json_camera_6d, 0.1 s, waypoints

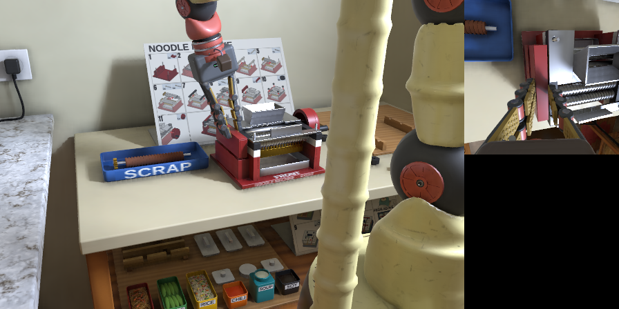R -4 -67 973, 24 86 46, 88 -39 26, 21. Camera 432, 0 -92 -38
{"arm": {"position": [-0.004, -0.067, 0.973], "rotation": [-0.400, -0.340, 0.851, 0.884, -0.388, 0.261], "gripper": 0.021}}

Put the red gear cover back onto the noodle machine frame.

{"arm": {"position": [-0.002, -0.062, 0.977], "rotation": [-0.392, -0.345, 0.853, 0.888, -0.382, 0.254], "gripper": 0.016}}
